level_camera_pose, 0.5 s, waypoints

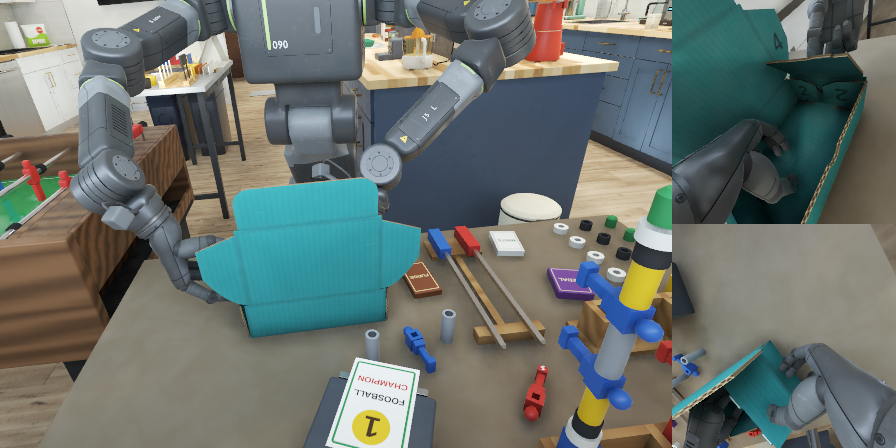R -176 366 524, 89 36 27, -29 92 -28, 51, tips 15 14 124, 24 80 125, 6 79 125, -10 40 66, -21 39 60. L -28 433 545, -14 99 6, 45 1 89, 35, tips 15 -23 124, 23 -74 125, 6 -73 124, -10 -40 65, -21 -39 59. Base. Camera 450, -3 48 87, 100 5 0
R456591381589536527471592472051t500500500i500500500m500500500r500500500l500500500 L493608386486599506545501589035t500500500i500500500m500500500r500500500l500500500 B500500500

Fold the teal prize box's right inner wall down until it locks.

R459593381575564514444574463049t500501500i500499501l500500499 L493611387486599507545500589039t500503501i500501500m501498501r500500499
